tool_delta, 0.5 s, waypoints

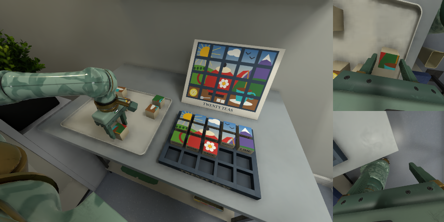R 366 371 -30, 0 100 0, 87 0 -50, 110. L -187 405 306, 0 100 -1, -40 -1 -92, 62. Base. Head 30 45. Camera 450, 0 71 71, 100 0 0

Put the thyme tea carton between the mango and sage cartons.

R500500500 L500499496500500500478
